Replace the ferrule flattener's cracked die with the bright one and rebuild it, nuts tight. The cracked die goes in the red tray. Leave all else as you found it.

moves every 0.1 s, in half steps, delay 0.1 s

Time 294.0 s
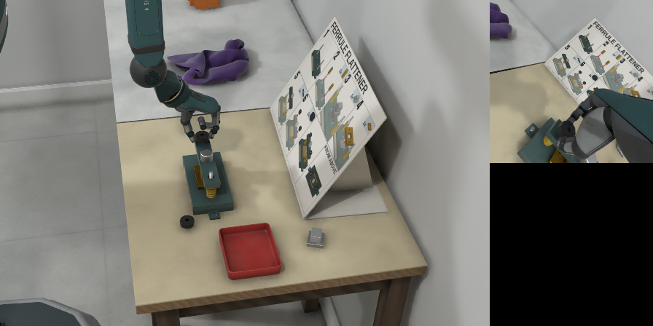C540 R474762579500600500595500531014t515526624i516567625m507544567e439622563

R500490500m500500497
R500482500
R500478500
R499478507500498500500m500501498
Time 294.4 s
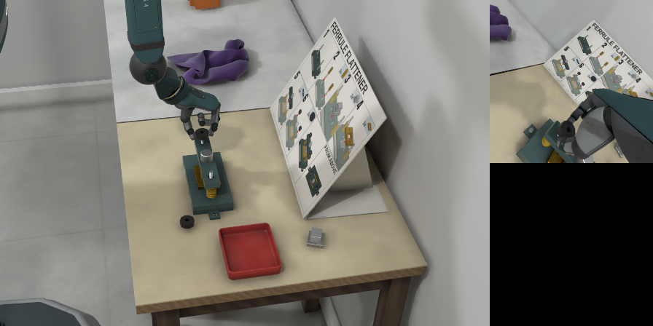C540 R474760579500600500595500531014t515526624i516566625m507544564e439620563

R495478517500496500500
R491492533500492500500
R487512546500490500500
R486540550500488500500
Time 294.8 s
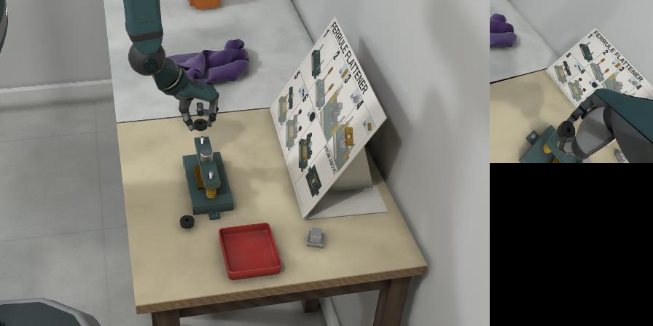C540 R473757584501600500594499535015t515526624i516566625m507545562e437617565

R487562548500488500500
R487578546500490500500
R488582541500490500500
R491574533500492500500
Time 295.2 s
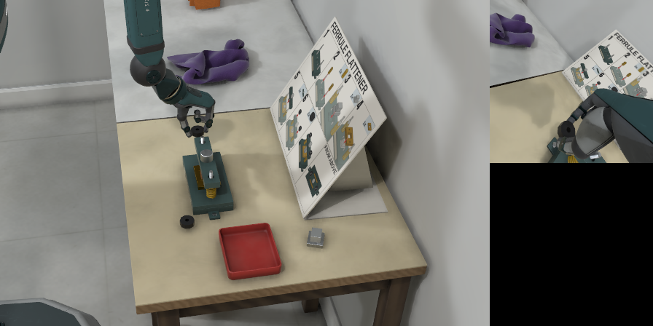C540 R470771593500600500590500543015t515526624i516566625m507545562e437628573

R492562523
R496546513
R499532504
R499516501t503517495i502483495
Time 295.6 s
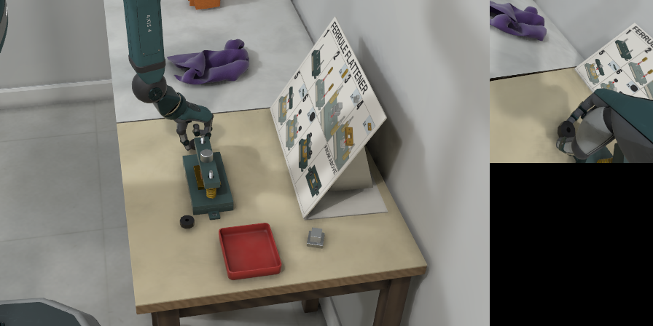C540 R469783598500600500589500546015t515526624i516566625m507545562e436642576

hold
R500504500500500500500
hold
Ri502484495
Rt502508498i501492498
R500502500t500499500i500501500
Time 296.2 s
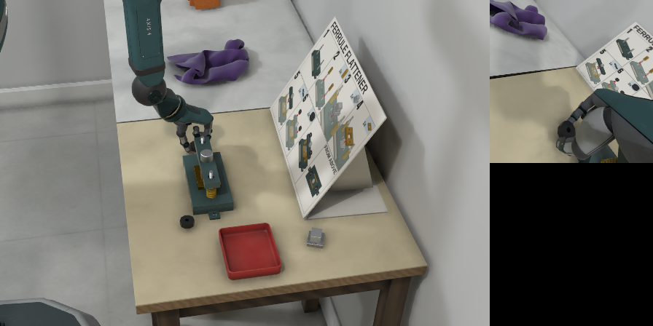C540 R469784598500600500589500546015t515526624i516566625m507545562e436644576

Rt500498500i500503500
Rt500496500i500505500
Rt500492500i500509500m500499503
R500500500t500492500i500510500m500499506
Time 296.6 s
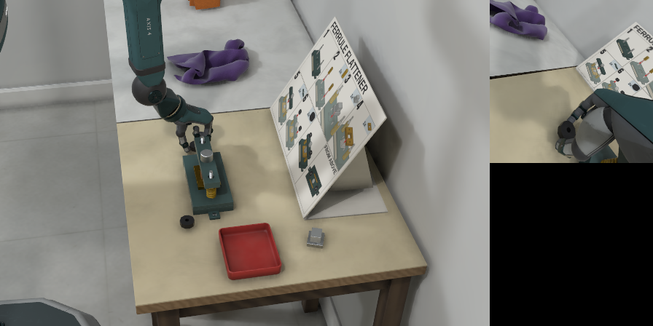C540 R469784598500600500589500546019t515523624i516569625m507545563e436644576

R499488499t500492500i499509500
R500470497i499506500m500500506
R505446486500502500500t500500501i500501500m499500506
R509430467500506500500t500502500i500498500
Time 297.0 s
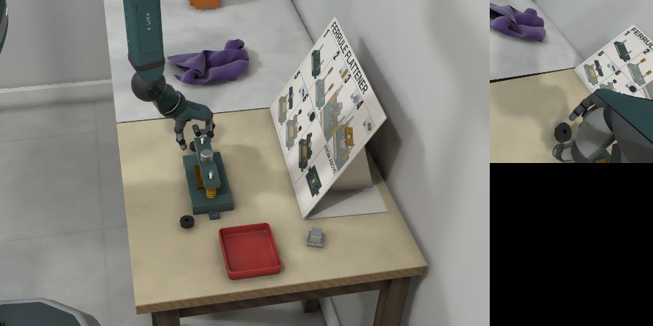C540 R469780597500600500589500545032t515514624i515579625m507544570e436641576

R511422453500510500500t500503500m500500503
R514420444500514500500i500498500
R514432442500514500500
R514452444499512501500
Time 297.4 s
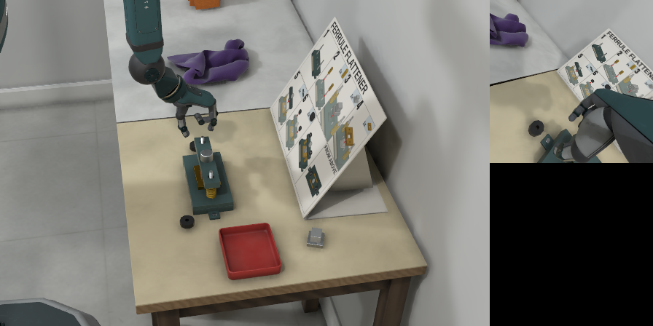C540 R471763587501600501593499538029t515517624i515577625m506544574e437625570

R517472436499514501500
R521484420500520500500
R519494416500520500500
R519504425500518500500
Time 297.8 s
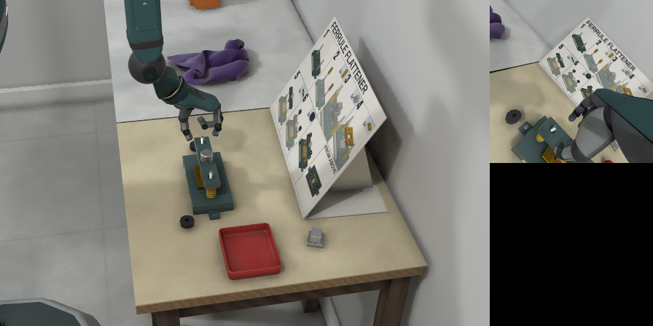C540 R475758573500600500597500526028t515517624i515577625m506544574e439618561

R513520446500512500500
R506538473500506500500
R503542489
R500536494
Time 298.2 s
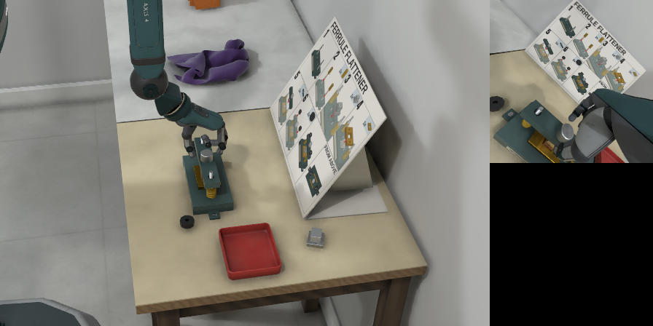C540 R477763564500600500598500519028t515517624i515577625m506544574e442622553

R500522497
R501510499
R500502500500500500500
hold
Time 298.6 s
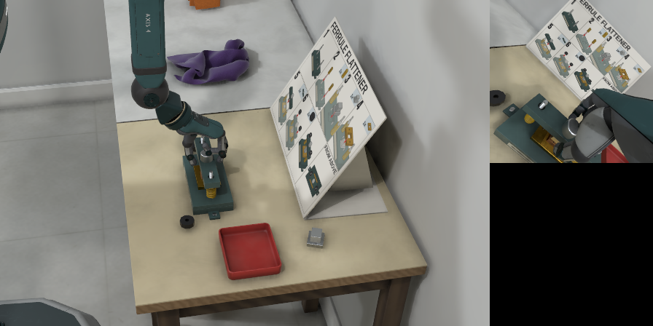C540 R477767564500600500598500519028t515517624i515577625m506544574e443627553

hold
Rt500504500i500496500
hold
Rt500504500i500496500
Rt500504500i500496500
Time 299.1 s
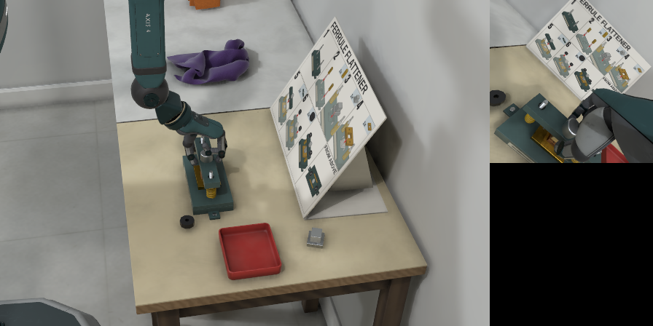C540 R477767564500600500598500519023t515520624i515573625m506544574e443627553

Rt500504500
Rt500504500i500496500
Rt500504500i500501500
Rt500506499i500495499
Rt501518495i502481495m500500497
Rt503529489i505470489
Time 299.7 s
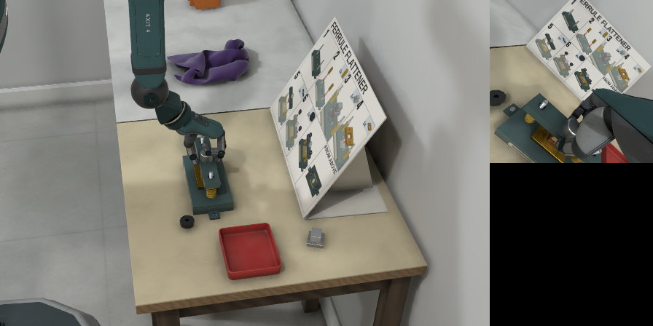C540 R477767564500600500598500519018t515524624i515571625m506544574e443627553

Rt503532487i505468487m500500497
Rt503532488i504467487m500500497
Rm500500497
Rm500500497
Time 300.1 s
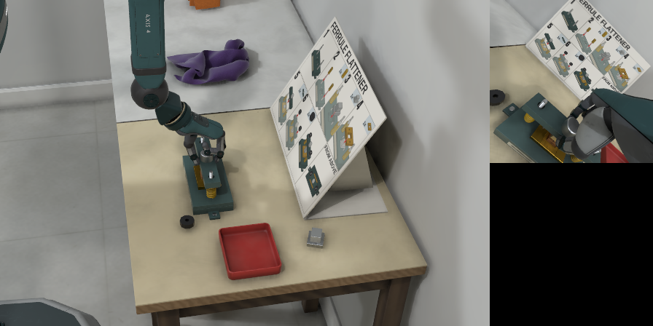C540 R477767563500600500598500518015t516526624i516569625m507544570e443627553

Rt504533487i506468487m500500497
R501494499
R501484499m500500497
R501476499
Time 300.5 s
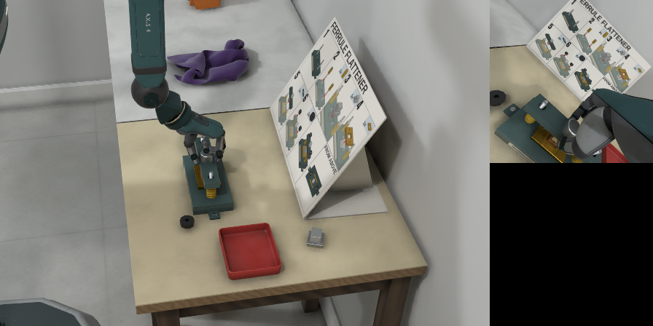C540 R477767564500600500598500519015t515526624i515569625m507544566e443627553

R501470499
R501470499m500501498
R500470497
R503464497
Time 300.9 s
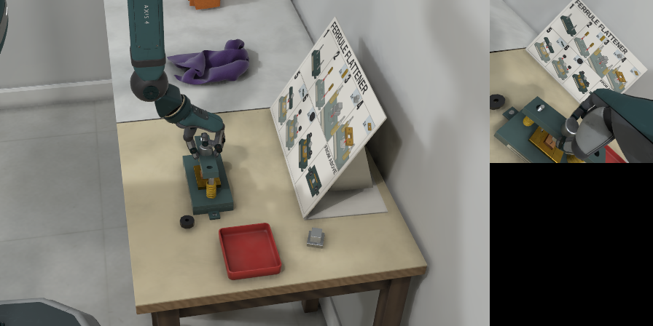C540 R477763564500600500598500519016t516526624i515568625m507544563e442623553

R503456497
R490460496
R474466495
R460484493
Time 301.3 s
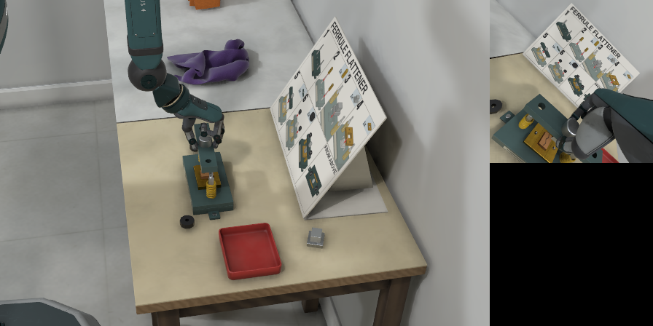C540 R475756563500600500598500519016t516526624i515568625m507545563e440616553

R450508491
R439536489
R430554486
R430564486
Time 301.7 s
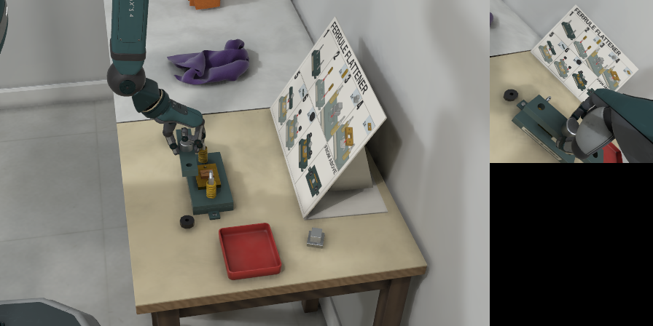C540 R464760561500600500598500519016t516526624i515568625m507545563e441618553

R435566488
R450560491
R467552494
R484540496
